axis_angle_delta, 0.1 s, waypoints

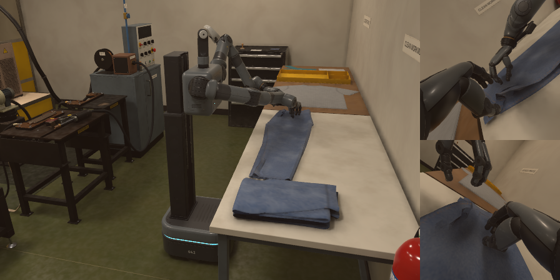R 555 369 848, 10 37 -92, 23 89 38, 16, tips 17 31 124, 25 63 125, 6 63 124, -14 63 121. L 441 447 901, 46 -19 -87, -80 34 -50, 52, tips 16 -13 123, 27 -81 124, 6 -81 124, -16 -81 121. Base. Camera 600 -1950 1590, -24 90 -37, 97 25 -2

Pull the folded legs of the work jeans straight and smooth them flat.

right position: 0.0 0.0 -0.3; rotation: -0.91 0.01 -0.41 0.5; gripper: 1.7; thumb: 0.0 0.0 0.0; index: 0.0 0.0 0.0; middle: 0.0 0.0 0.0; ring: 0.0 0.0 0.0
left position: 0.0 0.0 0.0; thumb: 0.0 0.0 0.0; index: 0.0 0.0 0.0; middle: 0.0 0.0 0.0; ring: 0.0 0.0 0.0
base: 0.0 0.0 0.0
